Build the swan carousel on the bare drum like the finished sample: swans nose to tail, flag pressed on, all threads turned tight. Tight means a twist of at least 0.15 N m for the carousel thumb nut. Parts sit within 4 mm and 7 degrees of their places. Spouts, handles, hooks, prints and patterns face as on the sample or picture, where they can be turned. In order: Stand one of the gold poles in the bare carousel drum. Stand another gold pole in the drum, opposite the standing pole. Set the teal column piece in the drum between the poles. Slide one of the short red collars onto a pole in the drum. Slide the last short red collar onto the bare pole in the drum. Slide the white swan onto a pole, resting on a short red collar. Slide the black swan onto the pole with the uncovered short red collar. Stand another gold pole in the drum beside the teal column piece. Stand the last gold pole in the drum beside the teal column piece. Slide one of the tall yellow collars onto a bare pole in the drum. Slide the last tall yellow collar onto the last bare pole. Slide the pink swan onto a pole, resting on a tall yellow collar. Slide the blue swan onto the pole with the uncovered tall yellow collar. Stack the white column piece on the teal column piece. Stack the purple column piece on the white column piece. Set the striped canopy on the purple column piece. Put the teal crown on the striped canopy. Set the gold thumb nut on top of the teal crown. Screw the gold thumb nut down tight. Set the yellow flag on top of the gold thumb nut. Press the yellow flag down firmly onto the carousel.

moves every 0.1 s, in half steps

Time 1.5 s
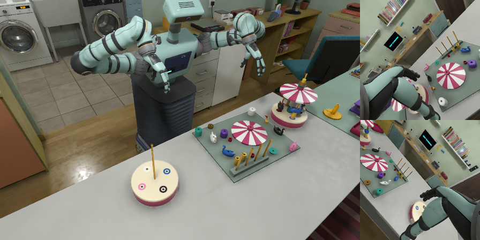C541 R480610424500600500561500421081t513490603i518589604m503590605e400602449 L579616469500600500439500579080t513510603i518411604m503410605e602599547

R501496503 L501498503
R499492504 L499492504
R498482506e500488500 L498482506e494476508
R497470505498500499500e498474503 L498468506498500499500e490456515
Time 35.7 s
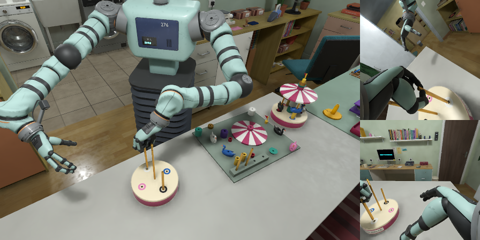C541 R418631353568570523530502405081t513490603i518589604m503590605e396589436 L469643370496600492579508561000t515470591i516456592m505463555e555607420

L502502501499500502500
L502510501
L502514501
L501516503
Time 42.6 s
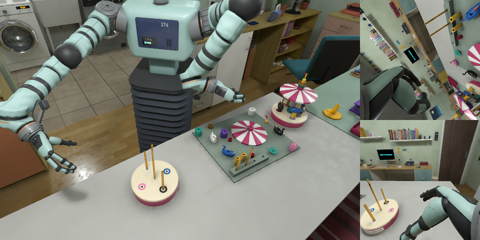C541 R418631353568570523530502405081t513490603i518589604m503590605e396589435 L557616418584526547452501587011t515477592i514443594m505464564e543538417

Lt499523514i502474513m499479536
Lt501530509i504471507m500459537
Lt499524503i504482502m501451525
Lt499514499i504492499m501466508
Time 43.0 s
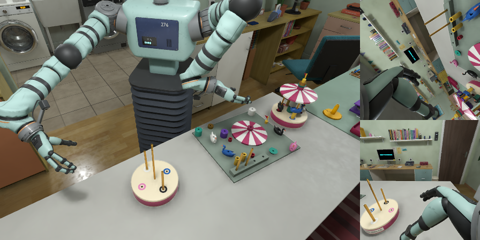C541 R418631353568570523530502405081t513490603i518589604m503590605e396589435 L557616418584526547452501587076t514507604i518413605m505422605e543538417

Lt498507499i503497499m501481501
hold
hold
Li500496499
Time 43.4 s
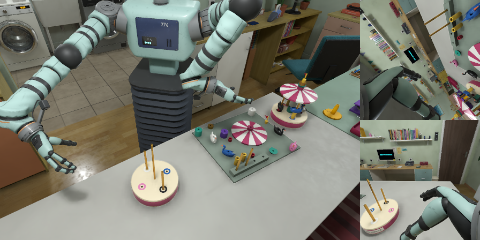C541 R418631353568570523530502405081t513490603i518589604m503590605e396589435 L557616418584526547452501587080t513511603i520415606m506411605e543538417

L499500504504500501500
L496508509511500502500
L492520519519498508500
L487530530530498513500
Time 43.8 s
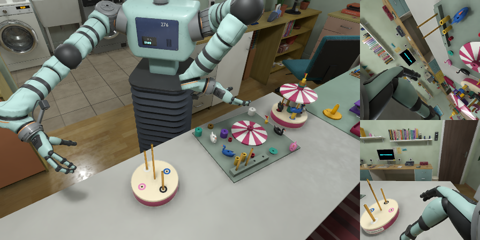C541 R418631353568570523530502405081t513490603i518589604m503590605e396589435 L556620421583524550451489587080t513511603i520412605m506411605e545541416

L483538539541498518500e519534489
Re501500498 L478544548550500522500e522542488
L472550556559502527500e531552490
L466552564567502533500e540562491
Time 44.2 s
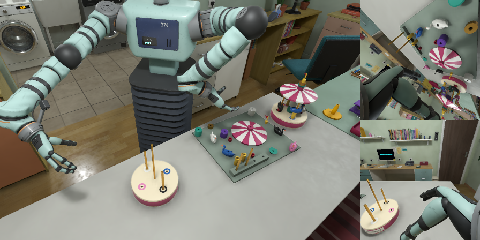C541 R418631353567570523530502405081t513490603i518589604m503590605e396590436 L550630432580517558458447574080t513511603i520412605m506411605e550550413

L460550570573504542500e546566497
L457548575577506550500e552570501
Re507496497 L451544576577508557500e555576508
L448538574576512566500e559578516
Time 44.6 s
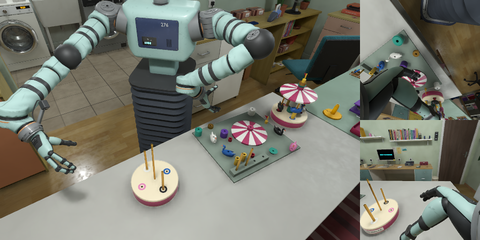C541 R418631353568570522530502405081t513490603i518589604m503590605e396590436 L539641447579513561492405530080t513511603i520412605m506411605e559565413

L447530568572514575500e567576526
L445524560565514582500e570576535
L444520551555514590500e569572544
L445516538544516595500
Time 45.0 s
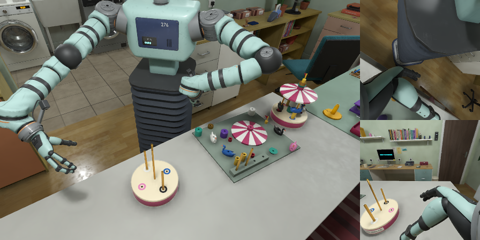C541 R418631353568570523530502405081t513490603i518589604m503590605e396589436 L527647459572534561553417483080t513511603i520412605m506411605e573582420

L450512524531514598500
L454510510515512599500
L461510498500512597500e566542574
Re503500499 L468508486486510592500e561536577
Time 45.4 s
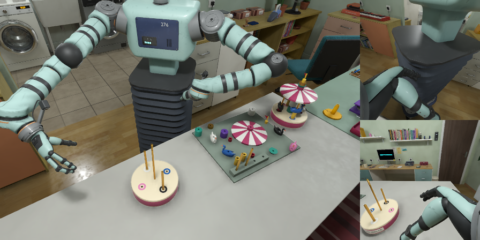C541 R418631353568570523530502405081t513490603i518589604m503590605e397588435 L516651460539572558592475470080t513511603i520411605m506411605e587593434

L479506474472508585500e557522577
L487506465461508575500e552510573
L496504456454508565500e544502571
Re500500500 L504502452446506555500e539494567
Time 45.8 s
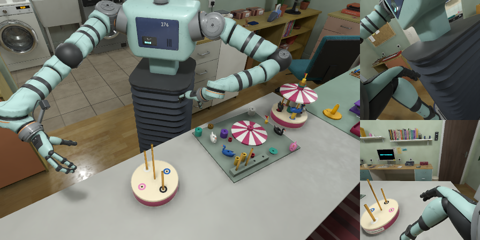C541 R418631353568570522530502405081t513490603i518589604m503590605e397588435 L513653450495595530592516464080t513511603i520411605m506411605e598595450

L512500450441506545500e535488562
L518496452440508535500e530484556
L522492452442510526500
L523490455444510518500
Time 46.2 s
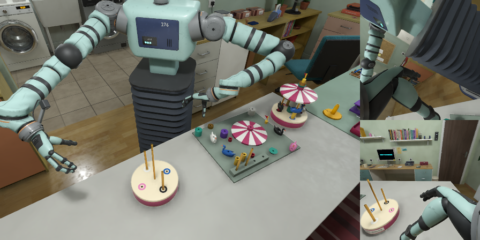C541 R418631354568570523530502405081t513490603i518589604m503590605e396589435 L516652437472595488585519450080t513511603i520411605m506411605e605592463

L524490461449510514500
L522490467456510509500
L518490473461508505500
L515488478467506502500
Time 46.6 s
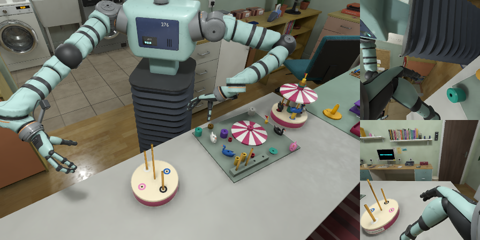C541 R418631354568570523530502405081t513490603i518589604m503590605e396589435 L521650429465585461580506441080t513511603i520411605m506411605e608588470

L512490486476504500500e505484511
L507492493486502500500
L502494497493502500500
hold
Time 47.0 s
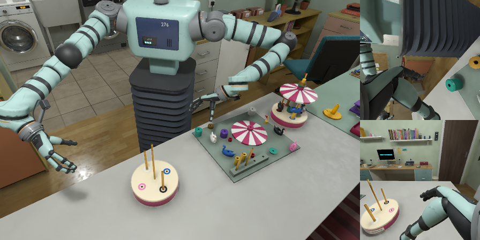C541 R418631354568570523530502405081t513490603i518589604m503590605e396589435 L522649427464581454579500439080t513511603i520411605m506411605e609585472

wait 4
L498498503
hold
hold
L498496503500504500500t500493502i500502501m500502500
L499498502498508499500t500488501i500508501m500508500
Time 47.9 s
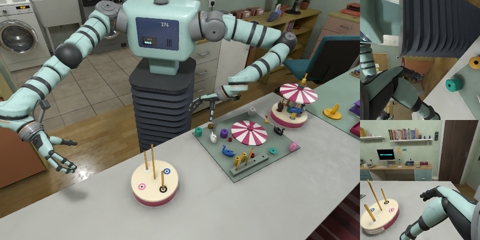C541 R418631354568570523530502405081t513490603i518589604m503590605e396589435 L522649427463581454578500438080t513510603i520412605m506411605e609586472

L502506501498518499500t500484501i500512501m500512500
L502516501500526500500t500488500i500511500m500512500
L500540500500528500500t500489500i500510500m500512500
L500560500500524500500t500495500i500510500m500512500
